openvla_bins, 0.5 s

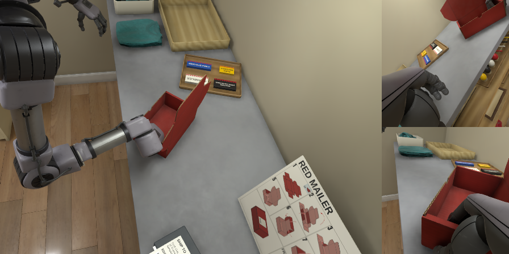R -193 45 1129, -51 35 79, 48 -65 59, 8, tips 17 28 124, 21 51 125, 5 52 126, -11 52 120, -29 51 109. L -452 -442 1306, -12 59 80, -97 -23 2, 73, tips 15 -3 124, 24 -91 126, 5 -91 125, -15 -91 121, -37 -91 109. Base. Camera 986, 12 -58 -80

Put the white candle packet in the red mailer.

126 104 92 127 130 122 108 127 117 130 130 145 128 128 145 128 127 144 129 124 143 128 128 128 128 128 128 128 193 128 128 128 128 128 128 128 128 128 128 128 128 128 128 128 128 128 128
